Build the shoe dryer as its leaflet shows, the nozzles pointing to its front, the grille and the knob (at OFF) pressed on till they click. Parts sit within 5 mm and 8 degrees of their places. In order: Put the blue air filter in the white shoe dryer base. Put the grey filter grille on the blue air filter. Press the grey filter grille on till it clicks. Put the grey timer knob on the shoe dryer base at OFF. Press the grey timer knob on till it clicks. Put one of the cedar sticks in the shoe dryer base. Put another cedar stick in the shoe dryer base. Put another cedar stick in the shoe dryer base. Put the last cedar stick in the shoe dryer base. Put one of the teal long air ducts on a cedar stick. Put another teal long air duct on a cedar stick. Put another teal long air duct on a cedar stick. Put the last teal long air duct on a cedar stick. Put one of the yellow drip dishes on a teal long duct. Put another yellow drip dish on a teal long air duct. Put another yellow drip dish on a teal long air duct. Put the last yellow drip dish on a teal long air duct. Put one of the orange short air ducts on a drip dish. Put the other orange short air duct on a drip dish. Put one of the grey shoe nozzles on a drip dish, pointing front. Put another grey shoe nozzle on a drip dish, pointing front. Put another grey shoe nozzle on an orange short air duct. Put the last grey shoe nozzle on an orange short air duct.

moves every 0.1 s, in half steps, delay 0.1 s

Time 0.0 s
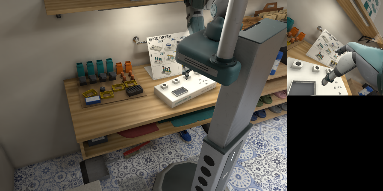C538 R563680549488588545488453588096t515488623i521606624m504606625e564584562

hold
R492500499498496498500
R477500498495490497500
R457498495493480495500
R436498493491472493500
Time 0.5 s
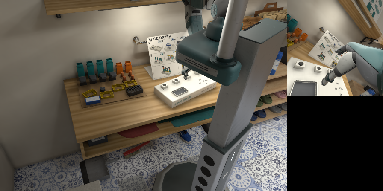C538 R559680548487590543482456588096t515488623i521606624m504606625e562583562

R425498487488466492500
R420498482488464490500
R419498478488464490500
R420498471490464490500
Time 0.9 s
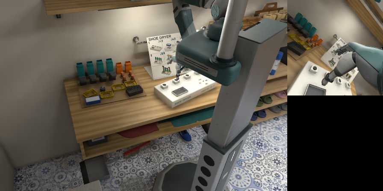C538 R543680545485594532458465584096t515488623i521606624m504606625e544573557

R421498465490464488500
R420498461490464488500
R423498457490464488500
R424498450492464487500
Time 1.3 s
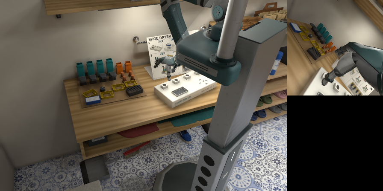C538 R527680537486597521434475571096t515488623i521606624m504606625e527562546

R428498446494464487500
R431498441494464487500
R434500434494464487500
R435500430494464487500
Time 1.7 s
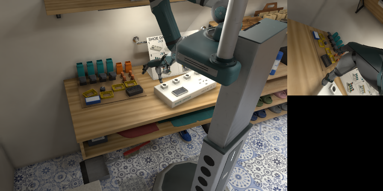C538 R512680525492599513416486552096t515488623i521606624m504606625e514552531

R440498425495464485500
R446498422497462484500
R449498418498464486500
R453498415498464486500
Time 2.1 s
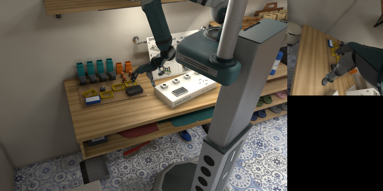C538 R499680507501600509403499524096t515488623i521606624m504606625e504543508

R458500410498464486500
R463500407500464486500
R469498404500464486500
R475500401500464486500
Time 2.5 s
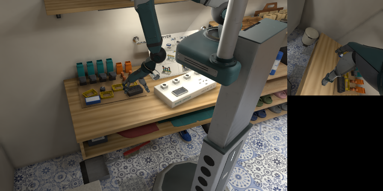C538 R491680488509599511401510497096t515488623i521606624m504606625e502537489

R481500400502464486500
R486500397502464486500
R492498396504464485500
R498498395504464487500
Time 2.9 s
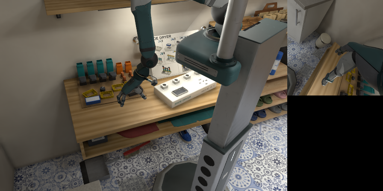C538 R488680468517597516407521471096t515488623i521606624m504606625e503534471

R504500394504464487500
R512500392504464487500
R518500391506464487500
R522500393506464487500
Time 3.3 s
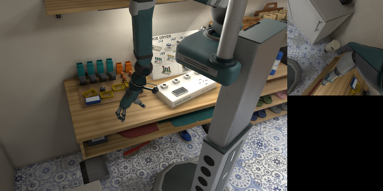C538 R490680449520595524418530450096t515488623i521606624m504606625e506533458

R530500395506464489500
R537500396506464489500
R543500399508464488500
R546500405508466488500
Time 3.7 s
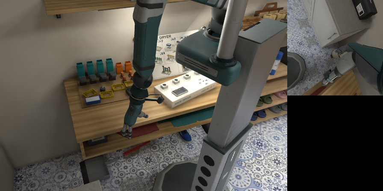C538 R497680425520591536441541431096t515488623i521606624m504606625e515533437

R542500424507474493500
R531500446505482495500
R519500468502490498500
hold
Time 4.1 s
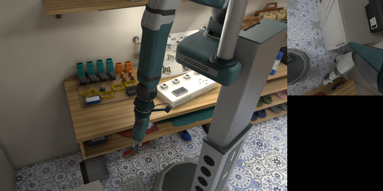C538 R504680413518588543454546424096t515488623i521606624m504606625e521534429

R502500498500500500500
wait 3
Ri501500500
Ri502500500m501500500
Ri502500500m502500500
Rm502500500
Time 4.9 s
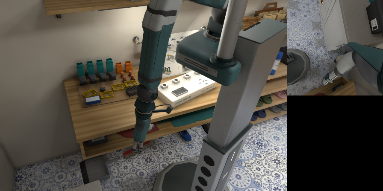C538 R504680413518588543454546424096t515488623i523605624m505606625e521534429

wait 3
R498500502t500501500i501499500m500499500
R489496516500506500500t500511501i500485501m500488500
R476490537498514500500t500513501i500485501
R462484561498522502500t500514501i500487500m500488500
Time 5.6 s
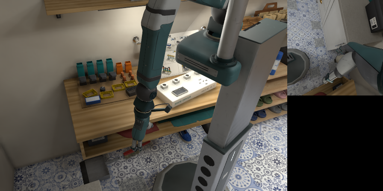C538 R502679415519589542452546426088t515494624i524596626m506599625e521534430

R451480582498528502500t500513500i500490500m500488500
R447478594498532502500t500506500i500495500m500489500
R449478602498536502500t500505500i500495500m500495500
R453476606498536502500t500501500i500499500m501500500
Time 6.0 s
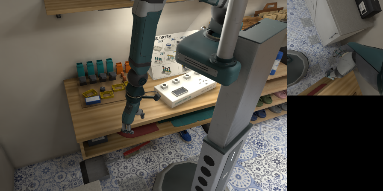C538 R493675432527590536436544437062t515508624i523585625m506585625e514530442

R460476610498536502500t500510500i500495500m500497500
R467476613499534504500t500502500i500499500m500498500
R473476614499534504500t500510499i500495500m500494499
R478476616499536504500t500498500i500501500m500499500
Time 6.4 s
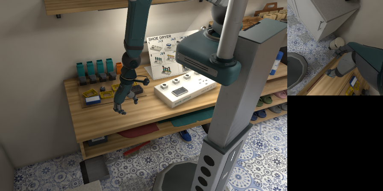C538 R484669457533591525419541459053t515514624i523581625m506582625e510524464

R484476617498536502500t500497500
R492476617499536504500
R500476618499536504500m500501500
R506476619501536504500
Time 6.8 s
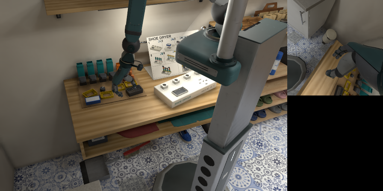C538 R482665477536592516410539479055t515512624i523582625m506582625e511520477

R512476618500534502500
R518476617500534502500
R524476616501536504500
R534476614501536504500
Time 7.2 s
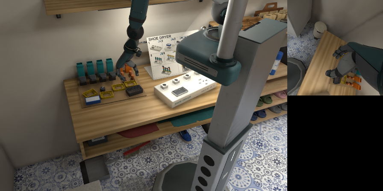C538 R486659504536593504407536507056t515511624i523582625m506583625e517515497

R540476613501536504500
R546476610501536504500
R551476607501536504500
R559476603503534504500
